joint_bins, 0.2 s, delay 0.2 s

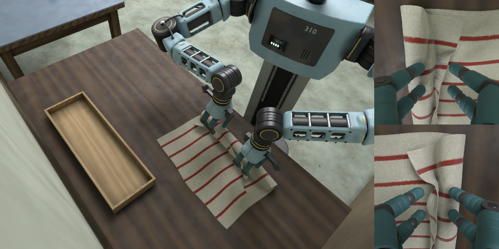R joints 66 37 -75 116 -107 98 96, 393 -93 63, 0 0 -100, -94 34 0, 32, tips 19 -24 131, 19 24 131, -19 25 131, -19 -24 131. L joints 97 27 -107 96 -86 75 47, 467 74 63, 0 0 -100, 94 -35 0, 32, tips 19 24 131, 19 -24 131, -19 -24 131, -19 24 131. Torso joints 651. Base. Camera 927 102 818, -51 -30 -81, -56 83 5

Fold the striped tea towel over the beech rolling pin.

128 128 128 117 127 125 117 88 128 128 128 128 128 128 128 128 128 128 128 128 124 119 129 111 129 128 120 88 128 128 128 128 128 128 128 128 128 128 128 128 128 128 128 128
